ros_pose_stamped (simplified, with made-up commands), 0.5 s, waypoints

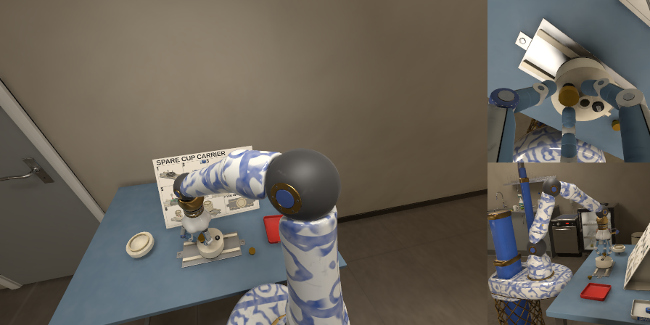R 375 240 95, -1 0 -100, 14 -99 0, 34, tips 0 -25 147, 22 13 147, -22 13 147. Base. Camera 26 139 678, 79 -11 -60, -14 -99 0
pose: {position: {x: 0.3754, y: 0.2403, z: 0.0947}, orientation: {x: -0.997, y: -0.072, z: 0.003, w: 0.001}}
gripper: {position: 0.0345}
thumb: {thumb_x: 0.0000, thumb_y: -0.0251, thumb_z: 0.1468}
index: {index_x: 0.0220, index_y: 0.0126, index_z: 0.1469}
middle: {middle_x: -0.0218, middle_y: 0.0127, middle_z: 0.1465}
base: {forward: 0.0000, left: 0.0000, turn_left: 0.000}

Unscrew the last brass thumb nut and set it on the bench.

pose: {position: {x: 0.3754, y: 0.2405, z: 0.0948}, orientation: {x: -0.961, y: 0.278, z: 0.000, w: 0.002}}
gripper: {position: 0.0062}
thumb: {thumb_x: 0.0000, thumb_y: -0.0087, thumb_z: 0.1419}
index: {index_x: 0.0039, index_y: 0.0026, index_z: 0.1391}
middle: {middle_x: -0.0042, middle_y: 0.0023, middle_z: 0.1396}
base: {forward: 0.0001, left: -0.0002, turn_left: 0.000}
